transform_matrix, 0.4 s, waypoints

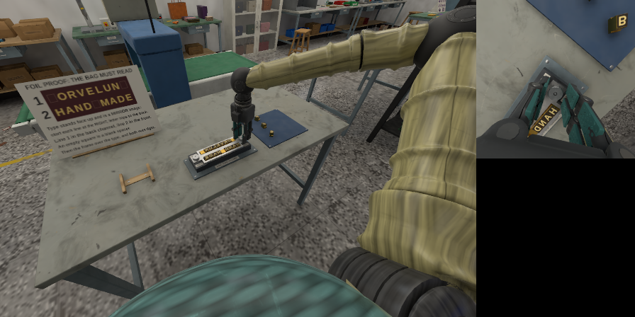R 684 -260 65, 0 0 -100, -85 -53 0, 33. Base. Camera 126 -29 542, 65 -25 -72, -36 -93 0
matrix: 0.526 -0.850 0.003 0.684 -0.850 -0.526 0.000 -0.260 0.002 -0.002 -1.000 0.065; gripper: 0.033
base: 0.000 0.000 0.000

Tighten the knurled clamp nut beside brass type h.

matrix: 0.527 -0.850 0.003 0.685 -0.850 -0.527 -0.001 -0.266 0.002 -0.002 -1.000 0.094
